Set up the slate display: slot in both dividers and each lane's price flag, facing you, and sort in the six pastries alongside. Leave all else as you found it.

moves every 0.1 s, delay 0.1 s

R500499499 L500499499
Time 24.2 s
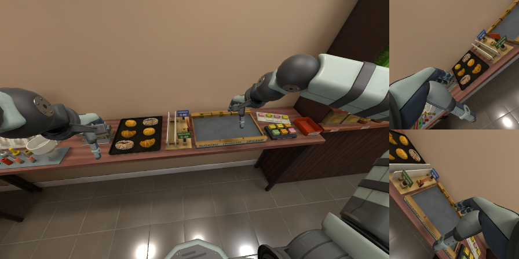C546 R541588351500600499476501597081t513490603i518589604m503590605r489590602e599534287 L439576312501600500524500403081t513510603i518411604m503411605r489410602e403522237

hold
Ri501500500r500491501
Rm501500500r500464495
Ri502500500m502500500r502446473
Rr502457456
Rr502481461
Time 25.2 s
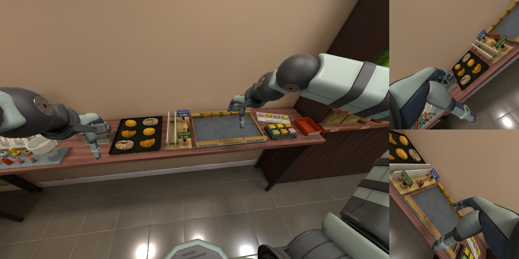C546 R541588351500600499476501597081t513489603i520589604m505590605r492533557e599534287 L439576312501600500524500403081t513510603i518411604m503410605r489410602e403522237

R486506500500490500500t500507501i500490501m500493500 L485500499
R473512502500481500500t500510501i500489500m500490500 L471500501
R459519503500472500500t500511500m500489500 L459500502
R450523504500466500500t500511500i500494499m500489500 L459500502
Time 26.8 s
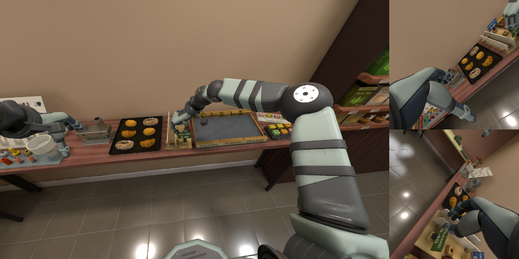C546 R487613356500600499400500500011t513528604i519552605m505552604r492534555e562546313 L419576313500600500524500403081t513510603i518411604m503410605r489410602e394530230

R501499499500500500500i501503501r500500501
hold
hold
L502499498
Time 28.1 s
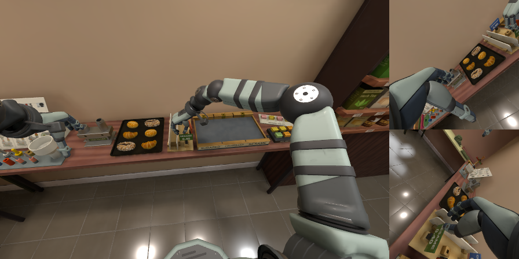C545 R487613357500600500400500499015t513525605i520553605m505553605r492534555e561546315 L419575314500600501524501403081t513510603i518411604m503411605r489410602e394530232

B546496520
B542497519
B534498516
B523498511
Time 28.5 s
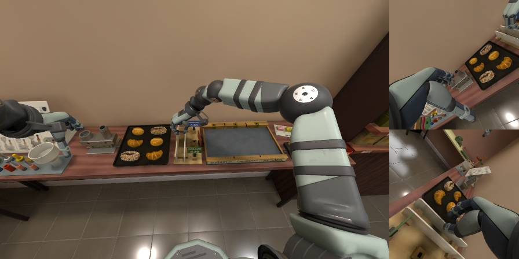C546 R487614356500600499400500499015t513525605i520553605m505553605r492534555e562546311 L419576313500600500524500403081t513510603i518411604m503410605r489410602e394529229

B510499505
hold
hold
hold
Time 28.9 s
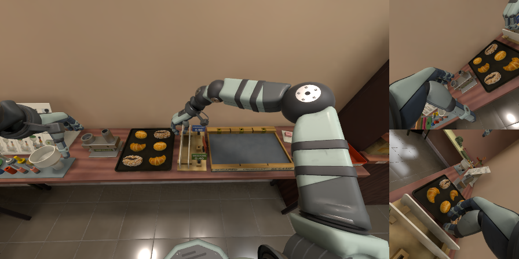C546 R487613355500600500400500499015t513525605i520553605m505553605r492534555e563545311 L419576312500600500524500403081t513510603i518411604m503411605r489410602e394529229

hold
hold
hold
hold
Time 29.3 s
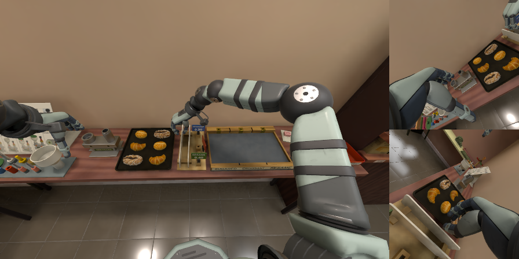C546 R487613356500600500400500499015t513525605i520553605m505553605r492534555e562546312 L419576313500600500524500403081t513510603i518411604m503411605r489410602e395529230

hold
hold
R501507500
R501515500
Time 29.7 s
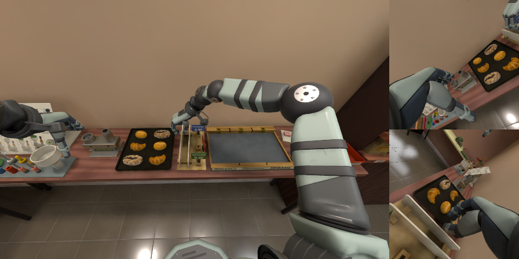C546 R487613356500600500400500499015t513525605i520553605m505553605r492534555e562546313 L419576313500600500524500403081t513510603i518411604m503411605r489410602e394530230

R501522499501500501500
R501524499
R501523499
R500519499
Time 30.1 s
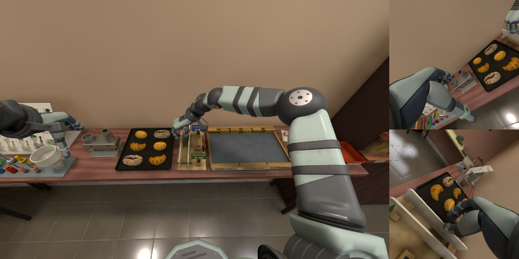C546 R487622356500600501400500499015t513525605i520553605m505553605r492534555e562550314 L419576313500600500524500403081t513510603i518411604m503410605r489410602e394530230

R500514499
R501510499500500500500
R501505499
hold
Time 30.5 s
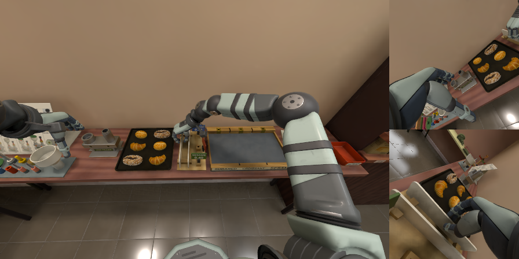C546 R487629356500600500400500499015t513525605i520553605m505553605r492534555e562553316 L419576313500600500524500403081t513510603i518411604m503411605r489410602e394529230

hold
Rt500502500i500498500m500498500
Rt500506500i500495500m500495500
Ri500495500
Rt500505500i500494500m500495500
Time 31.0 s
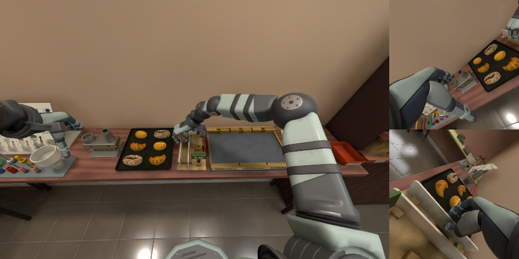C546 R487629356500600500400500499011t513527605i520551606m505551605r492534555e561554316 L419576313500600500524500403081t513510603i518411604m503411605r489410602e394529230

Rt500505500i500494500m500495500
Rt500505500i500494500m500495500
R501498499t500501499i499498499m500499499
R501492499t500506497i499497498m500498498r500500499
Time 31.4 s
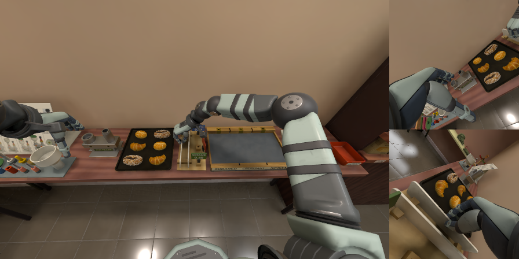C546 R487629356500600500400500499001t513532605i521545606m505546606r492534555e561554316 L419576313500600500524500403081t513510603i518411604m503411605r489410602e394529230

R501483499t501510496i498496497m500497497r500500497
R501475499i499498498
R501469499t501511497i499496498m500497499
R500463499i499495498r500500498
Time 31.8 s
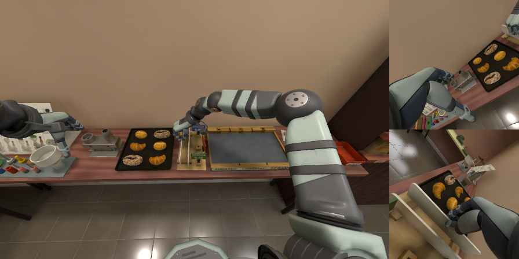C546 R487623356500600500400500500000t513532604i520545606m505545604r492534553e562550314 L419576313500600500524500403081t513510603i518411604m503411605r489410602e394529230

R500459500t501509497i499494498m499495498r500500498
R500464500
R501473499r500500498
R501486499
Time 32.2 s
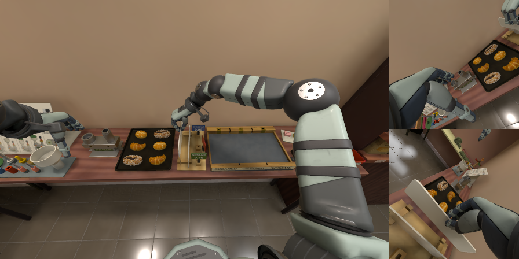C546 R487607356500600501400500499000t513533604i520545606m505545605r492534551e562542311 L419576313500600500524500403081t513510603i518411604m503411605r489410602e394530230

R501495499
Rr500501498
hold
R501499499
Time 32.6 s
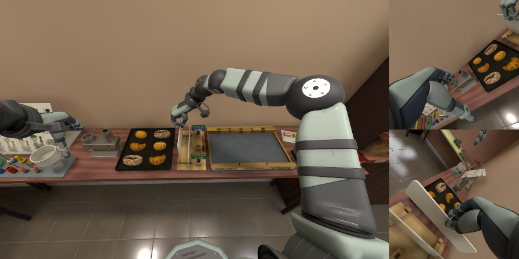C546 R487604356500600500400500499000t513533604i520545606m505545605r492534549e562541310 L419576313500600500524500403081t513510603i518411604m503411605r489410602e394529230

hold
Rr500501499
R501498498
hold
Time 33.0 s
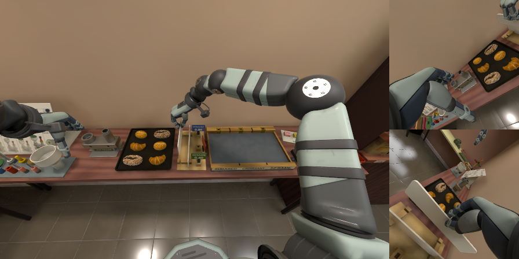C546 R487604356500600500400500499000t513533604i520545606m505545605r492535548e562541310 L419576313500600500524500403081t513510603i518411604m503410605r489410602e394529230

hold
hold
R511499499e508504501
R522499499500500501500
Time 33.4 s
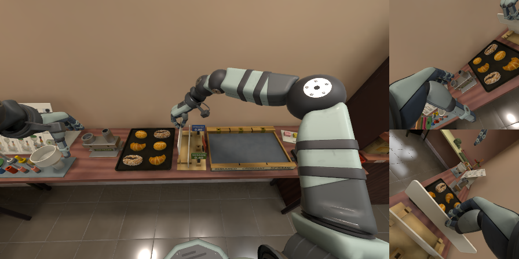C546 R488603356500600500400500499000t513533604i520545606m505545605r492536547e562540310 L419576313500600500524500403081t513510603i518411604m503410605r489410602e394529230

R538498498501500502500
R551497498
R558499498501499502500
R561502498502499502500
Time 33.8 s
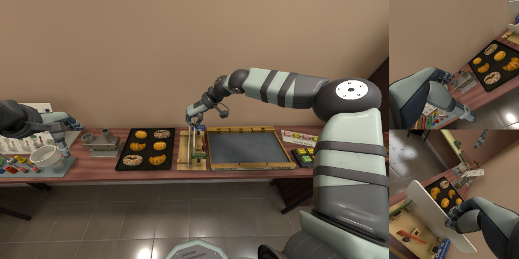C546 R505603356497600502400497499000t513533604i520545606m505545605r492536547e575541307 L419576313500600500524500403081t513510603i518411604m503410605r489410602e394530230

R562505499502500502500
R561507500501500502500
R560510500501499503500
R560512501502499503500e528514486
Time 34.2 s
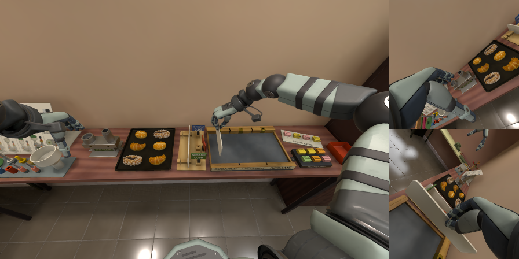C546 R531606356493600504400493498000t513533604i520545606m505545605r492536547e592542299 L419576313500600500524500403081t513510603i518411604m503411605r489410602e394530230

R559512501502500502500e524514487
R559511500501500501500
R559511499501500501500
R558510500502500501500
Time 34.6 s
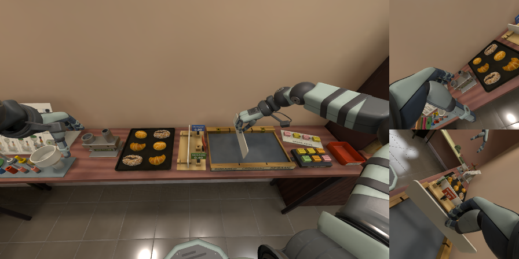C546 R556611357489599506401489498000t513533604i520545606m505545605r492536547e603548293 L419576313500600500524500403081t513510603i518411604m503410605r489410602e394530230

R554510499501500501500
R549510499501499501500
R534512499
R517513499500500500500
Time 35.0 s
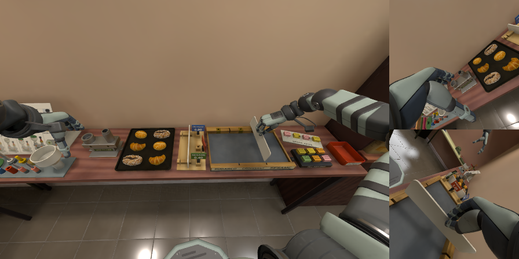C546 R578616358486599508401486497000t513533604i520545606m505545605r492536547e607551290 L419576313500600500524500403081t513510603i518411604m503411605r489410602e394530230

R505508499
hold
hold
hold
hold
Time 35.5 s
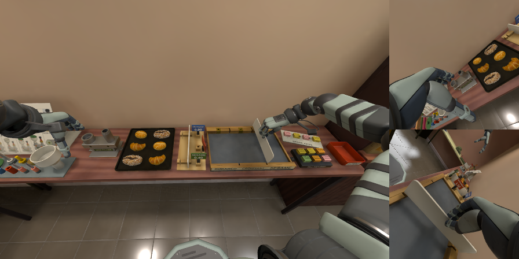C546 R581619358486599508401486497000t513533604i520545606m505545605r492536547e608553290 L419576313500600500524500403081t513510603i518411604m503411605r489410602e394530230

hold
R498499499t500508497m500495498r500501500
hold
hold
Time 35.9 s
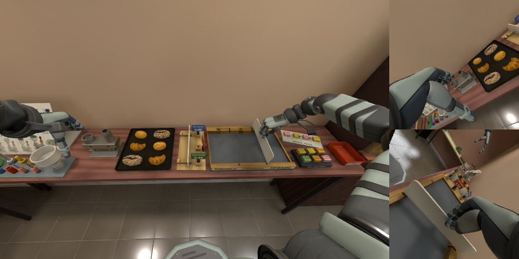C546 R581619358486599508401486497000t513533604i520545606m505545605r492536547e608553291 L419576313500600500524500403081t513510603i518411604m503411605r489410602e394530230

hold
R499500499500500501500
R499501500
R499502500500500502500
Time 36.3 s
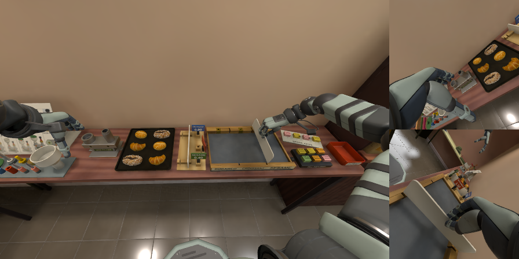C546 R580619358485599508401486497000t513532604i520544606m505545605r492537547e608553291 L419576313500600500524500403081t513510603i518411604m503410605r489410602e394530230

R499502500
R500503498502501501500
R499502497503500500500
R499501497503498500500
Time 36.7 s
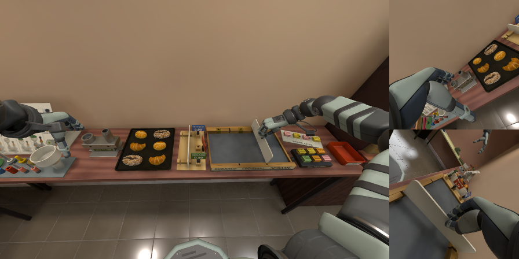C546 R580621358483598509401484497000t513532604i520544606m505545605r492537547e608554290 L419576313500600500524500403081t513510603i518411604m503410605r489410602e394529230

R500500498503496500500
R500501497503495500500
R499500497502495499500
R498501498499499498500
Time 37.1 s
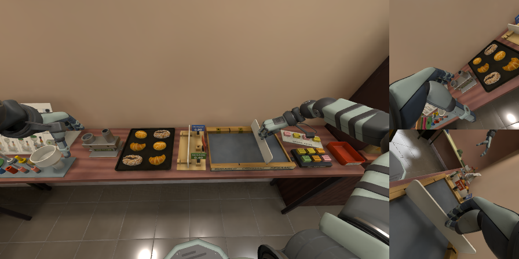C546 R580622358483598512402484491000t513532604i520544606m505544605r492537547e609554290 L419576313500600500524500403081t513510603i518411604m503410605r489410602e394530230

R498503498497502497500
R498504498497503497500
R499502498498502498500
R500501498499502499500
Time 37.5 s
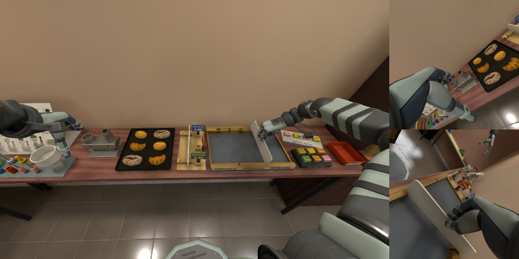C546 R580623357486599510401487493000t512532604i520544606m505544605r492537547e608554291 L419576313500600500524500403081t513510603i518411604m503410605r489410602e394530230

R501501498499503499500
R502500499498504498500
R502500499498503498500
R499501499498501498500
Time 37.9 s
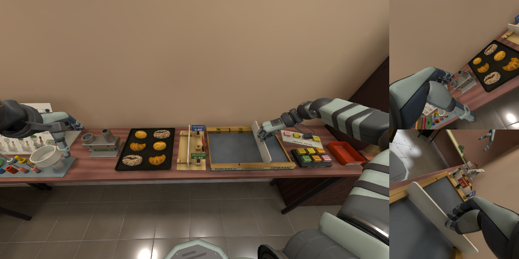C546 R580624357489599508401489497000t512532604i520544606m505545605r492537547e608554291 L419576313500600500524500403081t513510603i518411604m503411605r489410602e394530230

R497502500499499497500
R496502500499498497500
R497502500499498497500t502509498m500495497
R498501500
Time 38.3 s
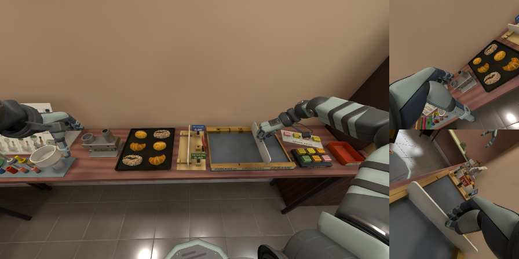C546 R580625358493600506400493497000t512532604i520544606m505545605r492537547e606553293 L419576313500600500524500403081t513510603i518411604m503410605r489410602e394529230

hold
hold
hold
R499502500498500499500
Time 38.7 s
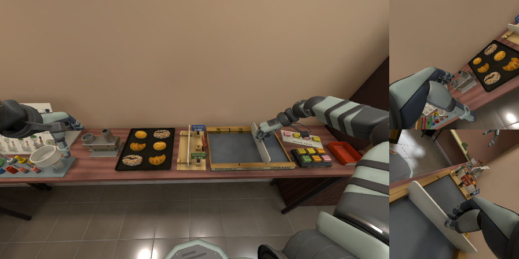C546 R579626358494600505400494496000t513532605i520544606m506544605r492537547e605553294 L419576313500600500524500403081t513510603i518411604m503411605r489410602e394530230

R499505501497500498500t501507498i499497499m499496498
R499504500t500502499i500499499m500499499
R500501499t500499500i500501500m500501500
hold
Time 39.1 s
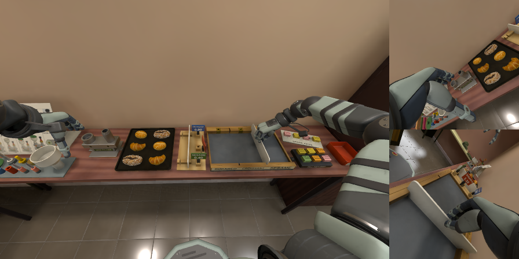C546 R579628358496600502400496496000t513532605i520545606m506545605r492537547e603553296 L419576313500600500524500403081t513510603i518411604m503411605r489410602e394530230

Rt500499500i500501500m500501500
R499499499t500499500i500501500m500501500
Rt500497500i500503500m500503500
Rt500494500i500507500m500506500r500499502
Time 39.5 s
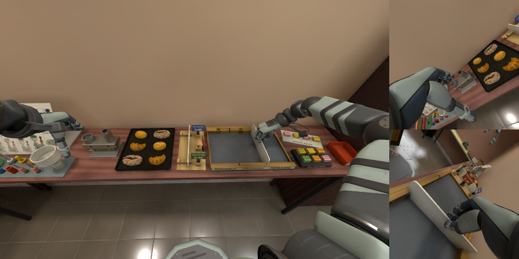C546 R579628358496600502400496496003t513530605i520546606m506546605r492537547e603553296 L419576313500600500524500403081t513510603i518411604m503410605r489410602e394530230

Rm500506500r500498505
Rt500497500r500498506
Rr500499505
Rr500499504
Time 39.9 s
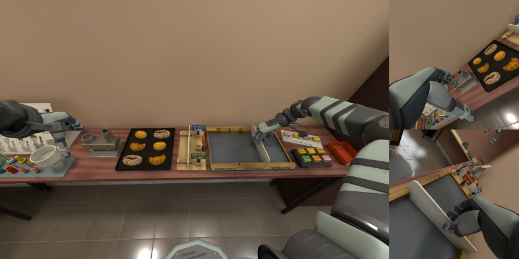C546 R579628358496600502400496496015t513525605i520553606m506553605r492534552e603553296 L419576313500600500524500403081t513510603i518411604m503411605r489410602e394530230

hold
hold
R500489499m499500500
R500479499t500501499
